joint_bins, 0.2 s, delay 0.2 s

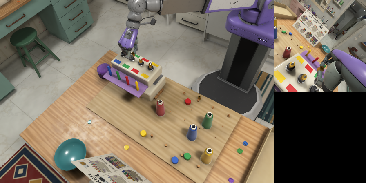R joints 31 103 196 25 -75 -44, 735 -305 279, 0 0 -100, 98 20 0, 0, tips 17 34 104, 19 60 105, 7 33 70, -8 29 65, -17 31 56. Torso joints 693. Base. Camera 1230 266 1037, -37 -45 -81, -65 75 -11

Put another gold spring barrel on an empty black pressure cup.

131 124 127 130 130 123 0 128 128 128 128 128 128 128 128 128 128 128 128 128 128 128 128 128 128 128
